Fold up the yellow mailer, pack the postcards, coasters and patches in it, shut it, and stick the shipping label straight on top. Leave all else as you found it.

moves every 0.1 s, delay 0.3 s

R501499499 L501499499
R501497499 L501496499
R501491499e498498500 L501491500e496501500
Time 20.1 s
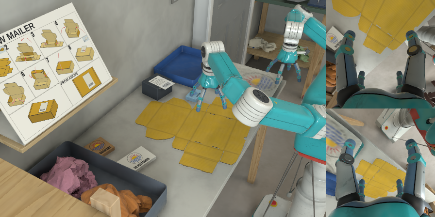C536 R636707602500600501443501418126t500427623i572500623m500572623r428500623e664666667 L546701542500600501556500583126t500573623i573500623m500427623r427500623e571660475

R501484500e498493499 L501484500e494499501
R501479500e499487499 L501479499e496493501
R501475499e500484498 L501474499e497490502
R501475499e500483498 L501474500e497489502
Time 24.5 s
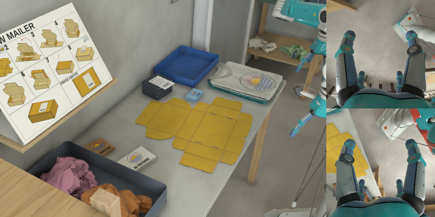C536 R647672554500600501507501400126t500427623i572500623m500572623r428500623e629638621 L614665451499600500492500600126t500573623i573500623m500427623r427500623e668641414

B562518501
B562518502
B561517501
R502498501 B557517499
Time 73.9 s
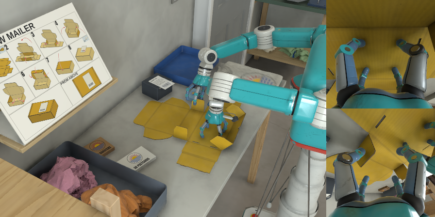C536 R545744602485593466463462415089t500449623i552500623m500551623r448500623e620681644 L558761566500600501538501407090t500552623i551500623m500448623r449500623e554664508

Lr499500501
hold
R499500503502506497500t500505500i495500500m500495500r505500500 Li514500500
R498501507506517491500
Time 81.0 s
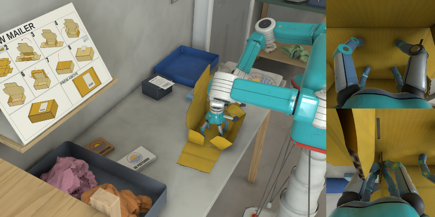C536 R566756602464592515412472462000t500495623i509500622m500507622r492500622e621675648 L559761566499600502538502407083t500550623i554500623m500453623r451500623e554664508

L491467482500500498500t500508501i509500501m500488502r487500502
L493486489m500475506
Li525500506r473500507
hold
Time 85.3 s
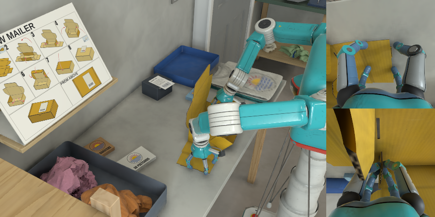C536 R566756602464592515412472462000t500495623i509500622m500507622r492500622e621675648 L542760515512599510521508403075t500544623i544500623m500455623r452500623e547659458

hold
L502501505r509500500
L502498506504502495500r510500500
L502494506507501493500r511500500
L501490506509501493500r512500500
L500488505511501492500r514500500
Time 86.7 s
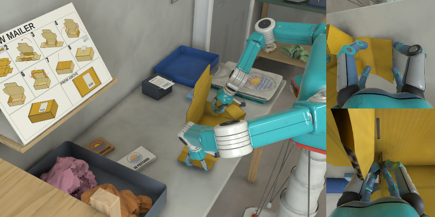C536 R566756602464592515412472462000t500495623i509500622m500507622r492500622e621675648 L541752515530588537528529409075t500544623i544500623m500455623r450500623e552664442

L503501503505500506500r500500501
L502501499504499506500r489500502
L502501500503499506500r487500502
L501500501503498505500
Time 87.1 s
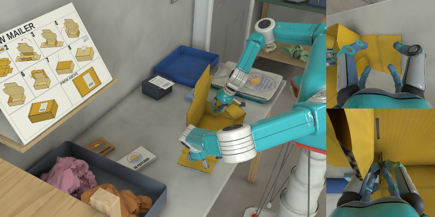C536 R566756602464592515412472462000t500495623i509500622m500507622r492500622e621676648 L543750517527584547527540412075t500544623i544500623m500455623r468500621e554665439

L500500501503498505500
L500500500503498504500
L501500501503497504500
L501501500502497504500r499500500
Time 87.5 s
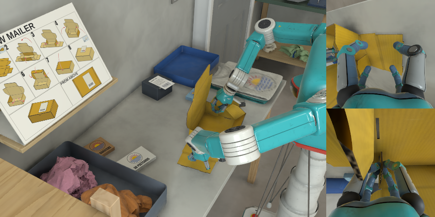C536 R566756602464592515412472462000t500495623i509500622m500507622r492500622e621676648 L544751517518584551525547415075t500544623i544500623m500455623r457500623e555664436

L500501501502497504500
L500501500502497504500
L501501500503497505500
L500501501503497504500e497492504
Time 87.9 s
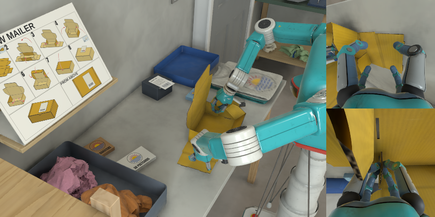C536 R566756602464592515412472462000t500495623i509500622m500507622r492500622e621676648 L544751517511583555524552418075t500544623i544500623m500455623r456500623e556663434

L500500501502497502500
L499499502501497501500
L500500501500496501500
L500500502500496500500
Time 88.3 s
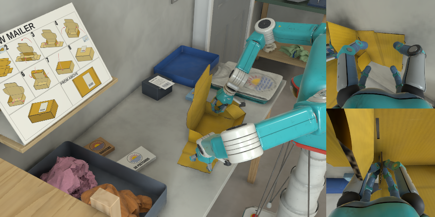C536 R566756602464592515412472462000t500495623i509500622m500507622r492500622e621675648 L544752518503581559525556421075t500544623i544500623m500455623r456500623e556660435

L500499503501496500500
L499500501501496500500
L499499501501495500500
L499499502501495500500
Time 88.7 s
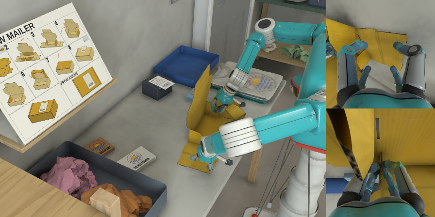C536 R566756602464592515412472462000t500495623i509500622m500507622r492500622e621675648 L544752518498580560528558423075t500544623i544500623m500455623r455500623e555658437

L499499502501496501500
L499499502501496501500
L500499502501496500500
L500499502501496500500
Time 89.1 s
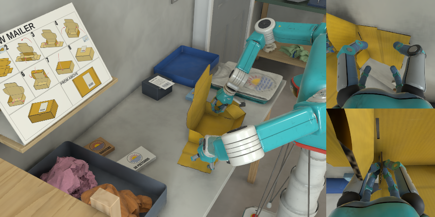C536 R566756602464592515412472462000t500495623i509500622m500507622r492500622e621675648 L544752519494579561533559426075t500544623i544500623m500455623r455500623e557663433

L499500501501496500500
L499500501501496500500
L499499501
L499499501500499500500
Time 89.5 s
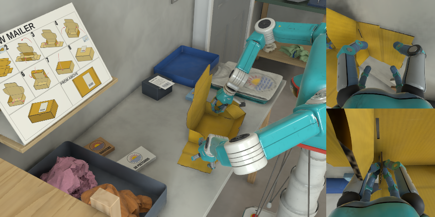C536 R566756602464592515412472462000t500495623i509500622m500507622r492500622e621675648 L544751520490578561537560429075t500544623i544500623m500455623r455500623e559667430

hold
hold
L498501497494505497500
L495501493488509494500
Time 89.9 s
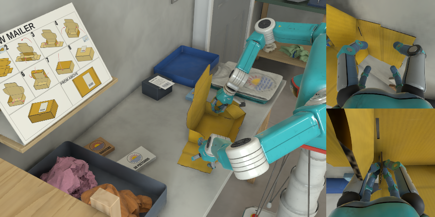C536 R566756602464592515412472462000t500495623i509500622m500507622r492500622e621675648 L544751520487578561540561431075t500544623i544500623m500455623r455500623e560669429

L491499492486509494500
L490500489483511493500e491485520
L491500488480514490500e493499517
L494503490480514491500e490502525
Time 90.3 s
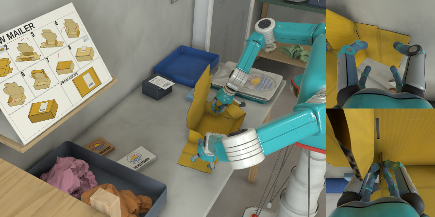C536 R566756602464592515412472462000t500495623i509500622m500507622r492500622e621675648 L543752519495583555537553424075t500544623i544500623m500455623r455500623e556662435

L495507493481511495500e490502529
L496511496484507499500
L499515498489503502500
L499513500495501503500
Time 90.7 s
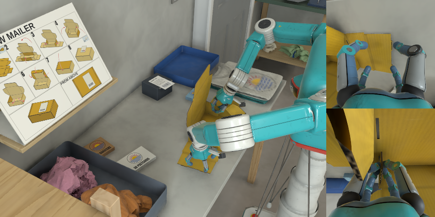C536 R566756602464592515412472462000t500495623i509500622m500507622r492500622e621675648 L541753513514595529527525407075t500544623i544500623m500455623r455500623e551658444

L500511500498500502500
L500506500
L500503500
hold
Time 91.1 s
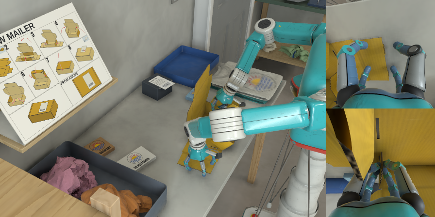C536 R566756602464592515412472462000t500495623i509500622m500507622r492500622e621675648 L540759512515598512520509403075t500544623i544500623m500455623r455500623e548660453

hold
L502502503r498500501
L504501506r497500501
L504501508
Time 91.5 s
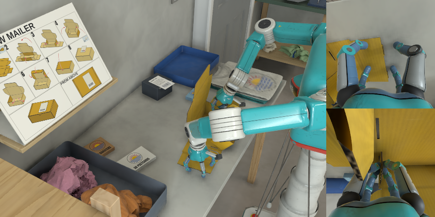C536 R566756602464592515412472462000t500495623i509500622m500507622r492500622e621675647 L540760511513598511521508403075t500544623i544500623m500455623r457500623e548661454

L504501508r498500501
L504501508
L504502507
L502502505
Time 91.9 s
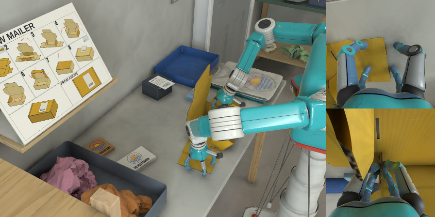C536 R566756602464592515412472462000t500495623i509500622m500507622r492500622e621675648 L540760513513599511521508403075t500544623i544500623m500455623r455500623e548661455

hold
Lr501500501
Lr502500501
hold
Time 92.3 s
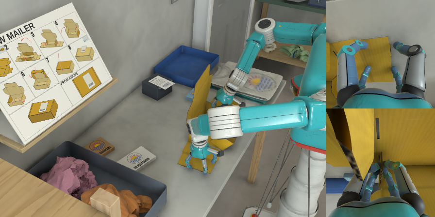C536 R566756602464592515412472462000t500495623i509500622m500507622r492500622e621675648 L541760515513599511521508403075t500544623i544500623m500455623r453500623e548661457

L502499505502501498500
L503497506504501497500r503500501
L501493506507501495500
L500489506509501494500r506500500
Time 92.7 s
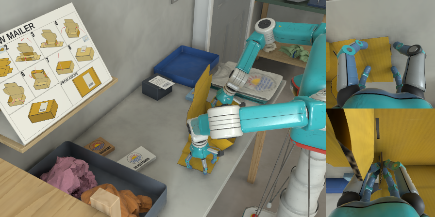C536 R566756602464592515412472462000t500495623i509500622m500507622r492500622e621675648 L541760515513599511522508403075t500544623i544500623m500455623r453500623e548661457

L500488505512501492500r509500499
L500488505514501491500r510500499
L499487505514501491500r513500499
L500488505514501491500r514500499
